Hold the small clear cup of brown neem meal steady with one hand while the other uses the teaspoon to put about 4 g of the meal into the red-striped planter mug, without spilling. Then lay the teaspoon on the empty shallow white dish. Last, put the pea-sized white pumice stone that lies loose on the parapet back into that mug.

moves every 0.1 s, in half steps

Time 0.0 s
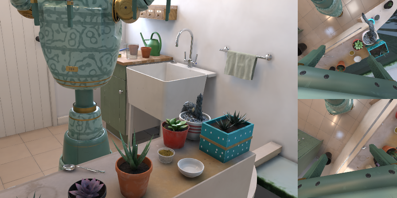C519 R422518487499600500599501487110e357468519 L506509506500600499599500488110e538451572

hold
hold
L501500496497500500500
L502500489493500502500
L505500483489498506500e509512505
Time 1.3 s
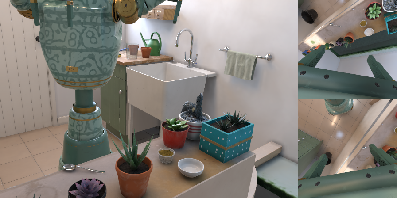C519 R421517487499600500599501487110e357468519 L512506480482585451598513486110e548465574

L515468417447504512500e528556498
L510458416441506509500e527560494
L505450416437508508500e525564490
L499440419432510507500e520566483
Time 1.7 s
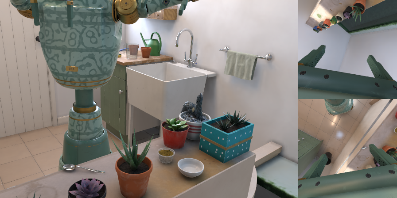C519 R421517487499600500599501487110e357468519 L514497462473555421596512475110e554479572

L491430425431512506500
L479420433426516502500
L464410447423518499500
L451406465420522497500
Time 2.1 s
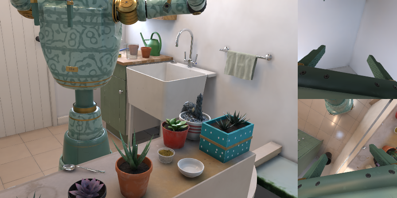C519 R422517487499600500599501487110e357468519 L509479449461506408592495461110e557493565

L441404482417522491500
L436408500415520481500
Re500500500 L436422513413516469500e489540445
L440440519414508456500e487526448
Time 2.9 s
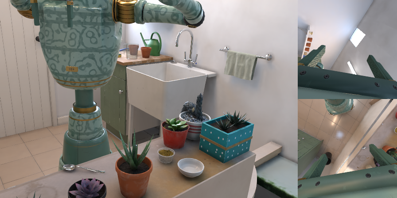C519 R421518487499600500599501487110e357468519 L480459457425450457549414513110e552506544

L415534551411508438500e482498457
L415552551413512439500e482492460
L422568549417516440500e481488462
L435582547418520439500e481484464
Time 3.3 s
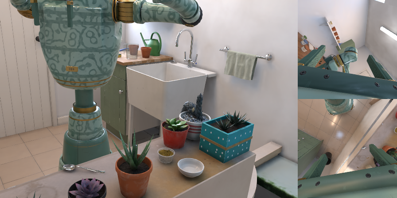C519 R421517487499600500599501487110e357468519 L462471468404474492514426566110e548504535

L450592541420524440500e481480467
L464596535423528443500e479474466
L482596527428530442500e481470470
L500594518433532443500e480468477
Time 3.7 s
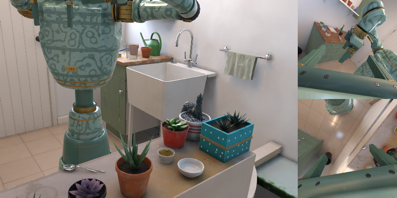C519 R421518487499600500599501487110e357468519 L456490474402513512507464593110e544499529

L516588512438534446500e482468478
L530580505448536447500e480464480
L540568500457534449500e482464484
L546556496463532454500e485466490
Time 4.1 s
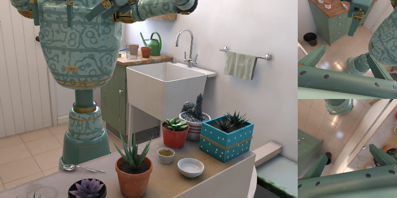C519 R421518487499600500599501487110e357468519 L463509476423560522528501596110e540492525

L552546492467530455500
L555534492475528456500
L553524491481524462500
L552516490484522464500
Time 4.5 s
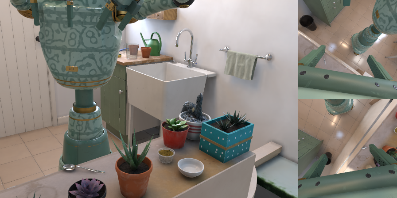C519 R421518487499600500599501487110e357468519 L475517473449583521548507588110e537486523

L548508491488518468500
L543502493490514472500
L537500495491512476500
L530498497495510482500
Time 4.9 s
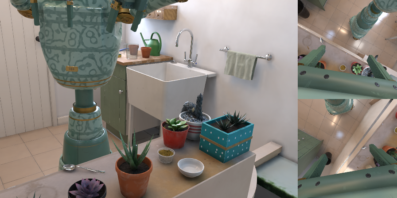C519 R421517487499600500599501487110e357468519 L484517472469593519558502582110e535481523

L524498497496508486500
L517498499498506490500
L508498499498502493500
hold
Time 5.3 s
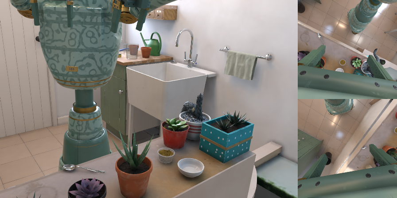C519 R421517487499600500599501487110e357468519 L487517471476595518561500580110e534479523

hold
hold
hold
R502502501 L502500501
R502508501e502504501 L502506501e501512498
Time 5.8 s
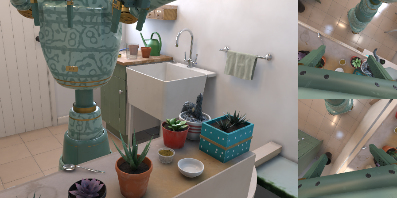C519 R422518487499600500599500487110e357468519 L487517471476595518561500580110e534479523

R499516502e500510500 L500516500e501524496
R497524500e500520500 L500526500e501532496
R498532499e498528499 L500532500e503540497
R500542500e498536496 L499542502e504548495
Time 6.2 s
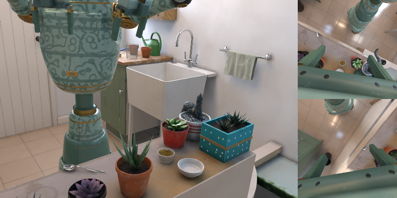C519 R421525487499600500599501487110e357473519 L487524471476595519561500580110e535486522

R500548500e498540493 L497548500e505550494
R500550500e497542492 L500550500e505550494
R500542500e497538495 L500544500502500501500e504546495
R499538502e497538495 L500540500e502546494
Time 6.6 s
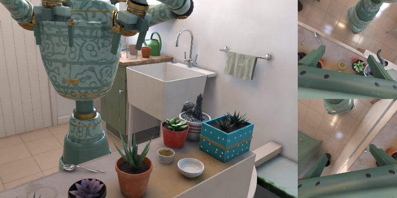C519 R422535487499600499599501487110e357482518 L487535471475595519561500580110e536496521

R499542502e498540493 L499542502e504548495
R500544500e498540493 L499542502e504548495
R500542500e497542492 L500542500e504548495
R499542502e497542492 L500542500e505550494
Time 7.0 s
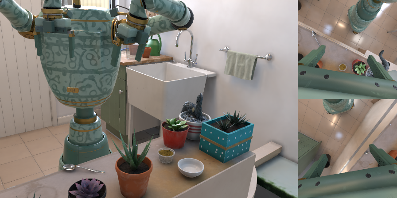C519 R421545486499600500599501487110e356491516 L487545471475595519560500580110e536507520

R499544502e497542492 L499542502e505550494
R500544500e498542490 L499544502e505550494
R502544501501500498500e496542489 L500544500e505550494
R502538501e498540490 L502540501e505546494
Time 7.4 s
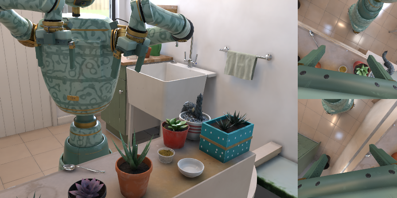C519 R422555486500600500599500487110e355500514 L487555471475595519561500580110e538518519

R499542502e496542489 L500542503e505550494
R499544502e496542489 L499542502e504552493
R499544502e498542487 L500544500e505552491
R500540500e498540487 L500542500e504548493
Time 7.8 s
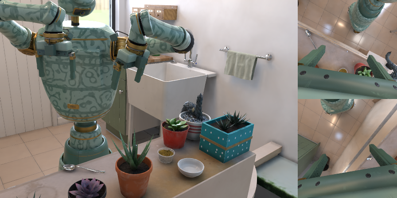C519 R421565486500600500599500487110e354509512 L487564471475595519560500580110e539530518

R500536503e498538487 L500538503e504546493
R500536503e498538487 L500536503e504546493
R499538502e498538487 L499538502e504546493
R499540502e498538487 L500538500e504548493
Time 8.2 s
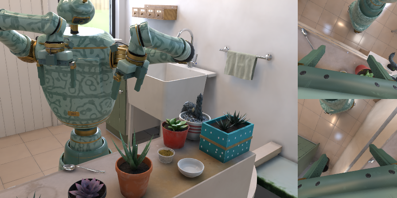C519 R421573487500600500599500487110e353518509 L487573471475595519561500580110e540540516

R499538502e498538487 L502538501e505550491
R500532503e499536489 L500534503e505548491
R502526504e501530490 L499524504e504542493
R500516503e500518494 L500514503e502530494
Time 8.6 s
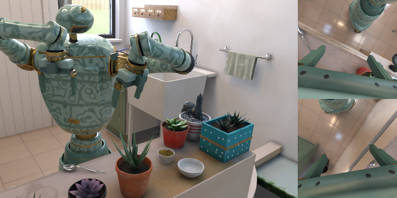C519 R422580487500600500599500487110e352525506 L487579471475595519560500580110e541550515

R500506503499500502500e501508498 Le504516495
Re500502500 L499502504498500499500
hold
L500500500
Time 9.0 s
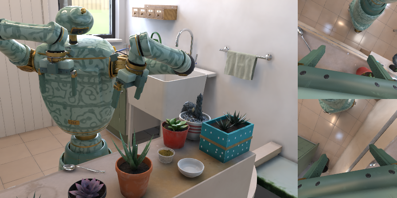C519 R422580487499600499599501487110e352526506 L487580472476595518561500580110e541552515

hold
R499500502 L500500500500500500468
L508508497
L521518489
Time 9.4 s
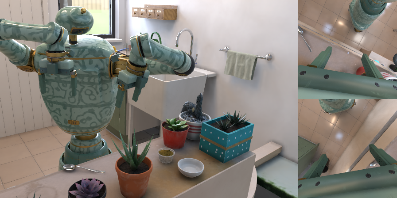C519 R421580487499600499599501487110e352526506 L489581471476595518560500580078e542553515

L533528481
L541534475
L549540471500500500500
L555546468
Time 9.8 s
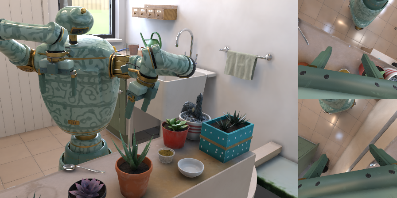C519 R421580487499600499599501487110e352526506 L497588465475595519560500580078e543555516

L557548465500502500500
L559548464
L557548465500500500500
L557548465
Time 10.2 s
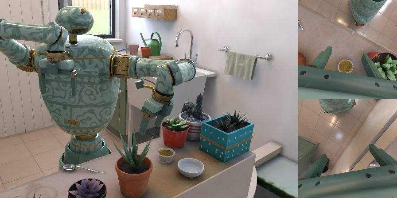C519 R421580487499600499599501487110e352526506 L511600456475595520561500579078e543558515

L555544468
L549540471
L541534475
L531526480
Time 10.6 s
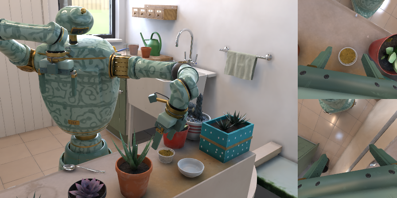C519 R422580487499600499599501487110e352526506 L521609450475595519561500579078e541560512

L519516487
hold
hold
hold
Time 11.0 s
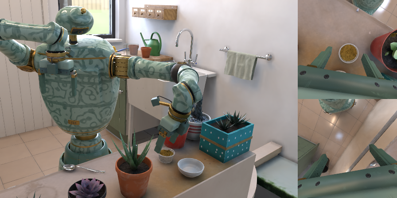C519 R421580487499600499599501487110e352526506 L523610449475595519561500579078e540560510

hold
hold
L499498502
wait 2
L502510504
L503522508
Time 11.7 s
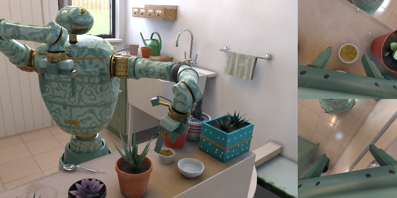C519 R421580487499600499599501487110e352526506 L523611449475595519561500579078e540561511

L502532510
L502538507
L502538504
L500532503
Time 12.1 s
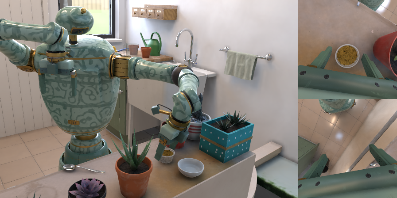C519 R422580487499600499599501487110e352526506 L524618451476595519561500579078e541564512

L499522502
L499514502
L500506500
hold
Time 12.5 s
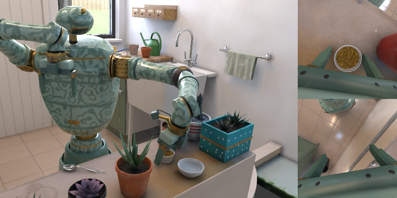C519 R421580487499600499599501487110e352526506 L524623451476595519561500579078e541566512

hold
L499500502500500500497
hold
L499498502500500500497
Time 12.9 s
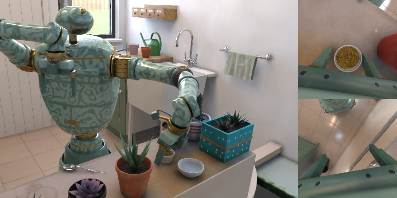C519 R421580487499600499599501487110e352526506 L524623451476595519561500579075e541566512

hold
L502498501500500500497
hold
L499500502500500500497
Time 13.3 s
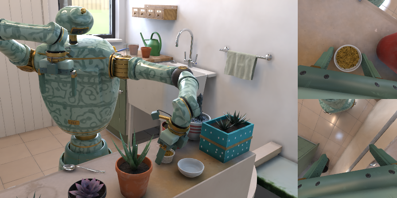C519 R422580487499600499599501487110e352526506 L524623451475595519561500579069e541566512

L499500502
L500498500500500500497
hold
L499498502500500500497
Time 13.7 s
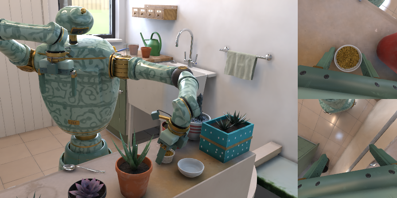C519 R422580487499600499599501487110e352526506 L524623450475595519561500579063e541566512

hold
L502500501500500500497
hold
L499500502500500500497
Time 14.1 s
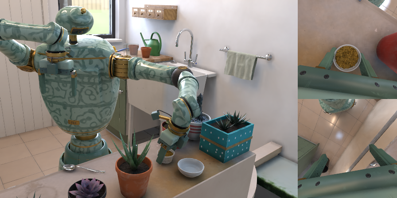C519 R421580487499600499599501487110e352526506 L524623451475595519561500579057e541566512

L499498502
L499498502500500500497
hold
hold
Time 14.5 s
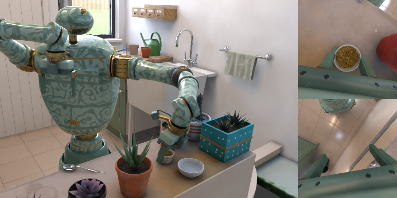C519 R422580487499600499599501487110e352526506 L524623451475595519561500579054e541566512

hold
hold
hold
L500490500
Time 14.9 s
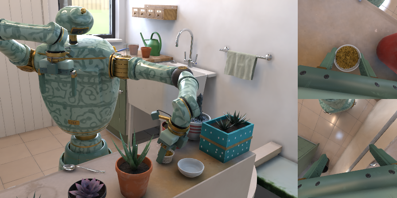C519 R422580487499600499599501487110e352526506 L524623451475595519561500579054e541566512

L497480500
L493468502500498500500
L489460501500496500500
L477458501500492500500
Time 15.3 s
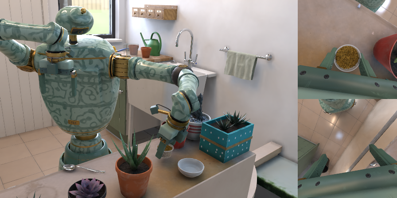C519 R421580487499600499599501487110e352526506 L523618451475595519560500580054e541563512

L465458501500486500500
L450464499500482500500
L440474498499478502500
L429486499499474502500
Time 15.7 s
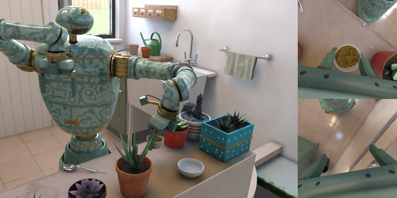C519 R421580487499600499599501487110e352526506 L514610450473595516551500586054e541562512

L421494499500470500500
L421500499500470500500
L423504499499472502500
L435512498499476502500
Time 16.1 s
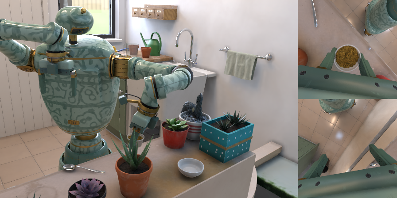C519 R421580487499600499599501487110e352526506 L495609450471595509528500596054e540564510

L445522499499480502500
L457530500500484503500
L469536502502488501500
L480536501500492500500
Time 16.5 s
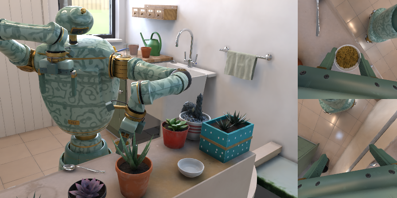C519 R421580487499600499599501487110e352526506 L485616450469595506515499599054e538568508

L489532501
L494524500499498502500
L496518502
L499512502
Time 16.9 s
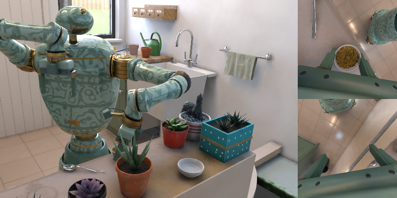C519 R422580487499600499599501487110e352526506 L484621450469595505513500599054e538570508

L499510502
hold
L500500500500500500524
hold
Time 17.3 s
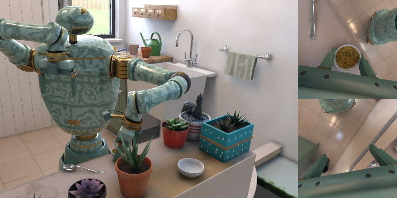C519 R421580487499600499599501487110e352526506 L483623450469595505513499599062e538571508

hold
hold
hold
hold
L502486501
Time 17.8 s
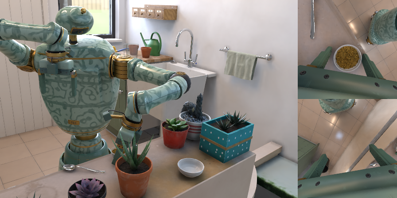C519 R421580487499600499599501487110e352526506 L483623449469595505513500599078e538571508

L502470501e502482501
L497460500
L493454496
L485456487500498500500
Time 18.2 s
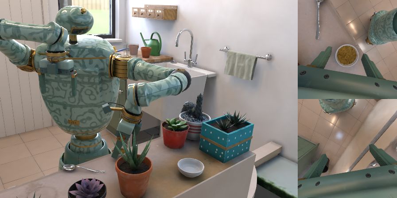C519 R421580487499600499599501487110e352526506 L483615449469595504513500599078e538567507

R500500500 L473462476
L458474463500496500500
L444484451499496502497
L438496446500494503500
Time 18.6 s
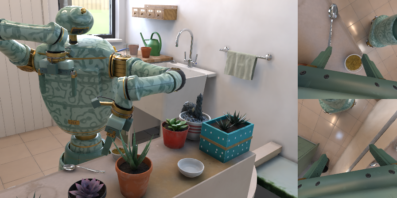C519 R422580487499600499599501487110e352526506 L474609441468595504511499599075e530565499

L437506444500494503497
L444514451497496503500
L455520460497496503497
L470524474
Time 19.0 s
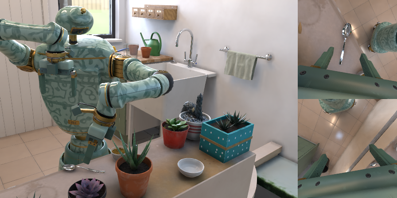C519 R421580487499600499599501487110e352526506 L462612430466594503507499600069e517566490

L480524483499498502497
L491514492
L496504499499498502497
hold
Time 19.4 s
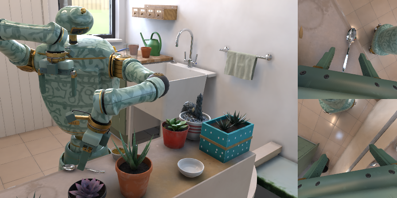C519 R421580487499600499599501487110e352526506 L459615428465594503506499600063e515568488

L502500501498500499497
hold
L499498502500500500497
hold
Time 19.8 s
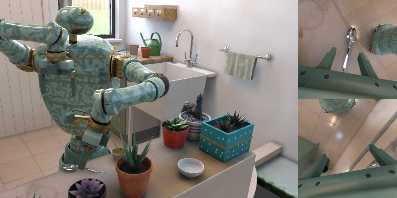C519 R421580487499600499599501487110e352526506 L459615428466594502506500600057e515568489

L500498500500500500497
hold
L500500503500500500497
hold
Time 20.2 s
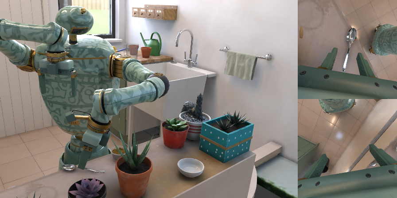C519 R421580487499600499599501487110e352526506 L459615428466594502506500600051e515568489

L502498501500500500497
L500498500
L499498502500500500497
hold
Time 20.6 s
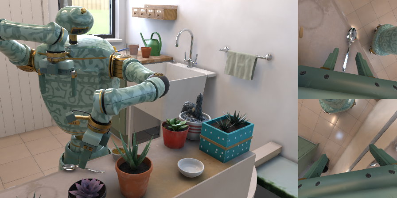C519 R422580487499600499599501487110e352526506 L459615428466594502506500600045e515568489

L504502501500500500497
L511512502
L516520503500500500497
L517524505
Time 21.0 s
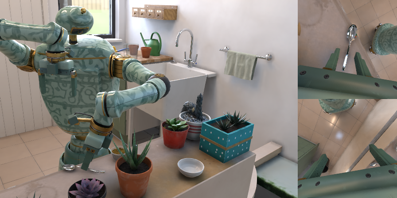C519 R422580487499600499599501487110e352526506 L461618428466594503506500600039e516569489

L516524503500500500497
L509522502
L502516501500500500497
L500512500
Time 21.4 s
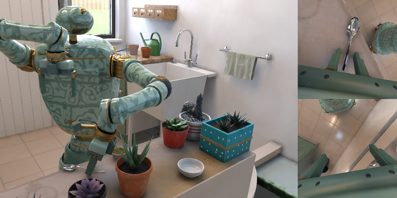C519 R422580487499600499599501487110e352526506 L464623429466594503506499600033e517571490

L500508500500500500497
L502508501
L500508503500500500497
hold
